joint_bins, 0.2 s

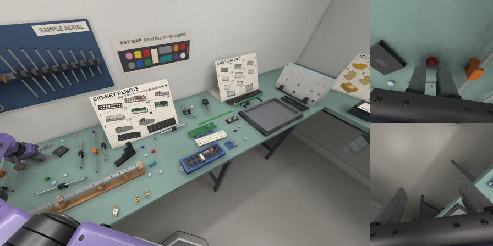R joints 150 73 45 94 -28 -128 62, 461 -450 1164, 0 0 -100, 0 100 0, 94. L joints 169 101 0 36 -65 -68 4, 297 855 873, 22 20 -95, -67 74 0, 22. Torso joints 798. Base. Head 14 46. Camera 128 20 1515, 68 17 -72, 25 -97 0

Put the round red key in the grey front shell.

128 128 128 128 128 128 128 255 129 128 128 128 128 128 128 24 128 128 128 128 128 128
